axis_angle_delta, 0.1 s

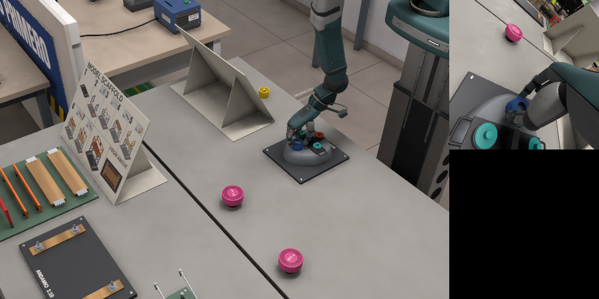R 440 -97 83, 0 0 -100, 96 -29 0, 17, tips 21 24 124, 18 69 125, 6 45 70. Base. Camera 1435 915 1269, -43 -62 -66, -82 57 0

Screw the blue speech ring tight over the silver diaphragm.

position: -0.3 -0.2 0.0; rotation: 0.04 0.95 -0.31 0.3; gripper: 1.1; thumb: -0.4 -0.5 -0.1; index: -0.3 0.2 0.0; middle: 0.0 0.0 -0.1
base: 0.0 0.0 0.0
